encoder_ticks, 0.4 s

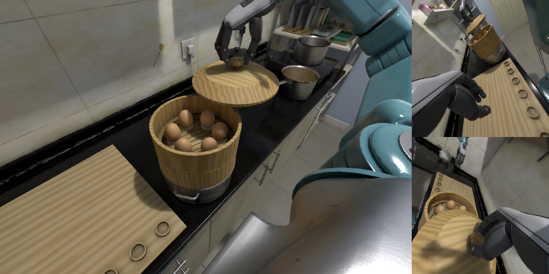R joints 105 89 -65 99 118 -91 -33, 392 -435 354, 0 0 -100, 64 77 0, 28, tips 15 25 124, 22 68 125, 4 68 125. L joints 88 72 -66 124 106 -68 -18, 401 220 250, 0 0 -100, -36 93 0, 19, tips 15 -30 125, 21 -64 126, 4 -64 125. Torso joints 288. Base. Head -46 46. Camera 132 -58 544, 49 -50 -72, -72 -70 0
3242,3066,1308,3176,3385,1017,1678,28,15,25,124,22,68,125,4,68,125,3049,2867,1296,3460,3259,1275,1848,19,15,-30,125,21,-64,126,4,-64,125,288,0,0,2048,1528,2570

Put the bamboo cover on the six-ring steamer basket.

3296,3016,1249,3343,3361,1110,1873,13,16,39,120,21,58,123,4,64,124,3045,2868,1289,3460,3255,1282,1844,19,15,-30,124,21,-63,125,4,-63,126,292,0,0,2048,1529,2570
